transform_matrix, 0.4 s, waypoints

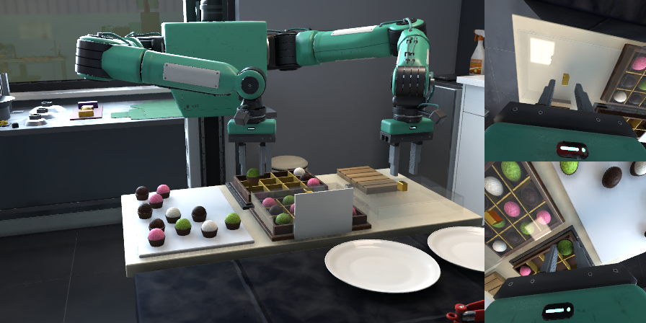R 594 10 856, 1 0 -100, -30 -95 -1, 33. L 682 359 854, 0 -1 -100, 5 -100 1, 40. Base. Camera 1707 -236 1205, -94 19 -28, 20 98 -2
right matrix: 0.955 -0.297 0.010 0.594 -0.297 -0.955 0.002 0.010 0.008 -0.005 -1.000 0.856; gripper: 0.033
left matrix: 0.999 0.051 0.003 0.682 0.051 -0.999 -0.005 0.359 0.003 0.005 -1.000 0.854; gripper: 0.040
base: 0.000 0.000 0.000

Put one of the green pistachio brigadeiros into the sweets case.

right matrix: 0.956 -0.292 0.005 0.518 -0.292 -0.956 0.006 0.107 0.004 -0.007 -1.000 0.852; gripper: 0.030
left matrix: 0.999 0.051 0.003 0.682 0.051 -0.999 -0.005 0.358 0.003 0.005 -1.000 0.854
